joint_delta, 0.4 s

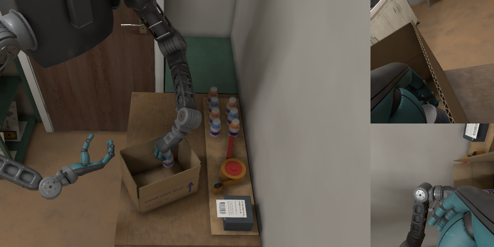R joints -13 49 -27 102 145 -63 11, 299 -134 384, -41 79 45, 65 60 -47, 53, tips 15 13 124, 21 81 126, 4 81 125, -12 81 122. L joints 17 27 -45 86 62 -76 -75, 370 115 149, -5 14 -99, 31 94 12, 34, tips 15 -22 124, 21 -69 125, 4 -72 126, -12 -65 121. Torso joints 695. Base. Camera 1010 -547 1398, -42 50 -76, 74 68 5

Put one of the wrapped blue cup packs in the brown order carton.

R500500500500500500500501t500500500i500500499m500500500r500500500 L501459486386493558430485t501490498i500505499m500505499r500499500 B500500500
